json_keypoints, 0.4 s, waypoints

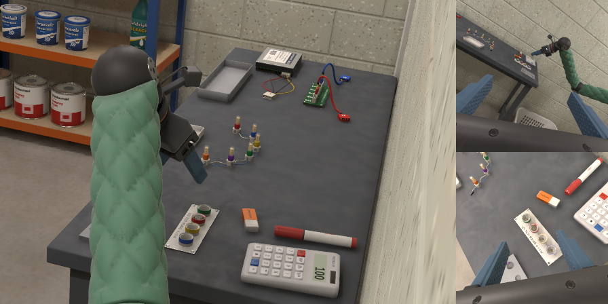R 791 -593 127, 54 -27 -80, -44 -90 0, 70. L 858 59 214, -2 -100 -7, -94 0 33, 110. Camera -224 -877 641, 89 19 -42, 25 -96 11
{"right": {"points": [726.3, -560.7, 222.8, 811.0, -552.7, 127.1, 771.6, -633.1, 127.4]}, "left": {"points": [860.5, 178.6, 222.9, 796.6, 58.7, 235.9, 919.2, 59.2, 192.7]}}

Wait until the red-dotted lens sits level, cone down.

{"done": true}
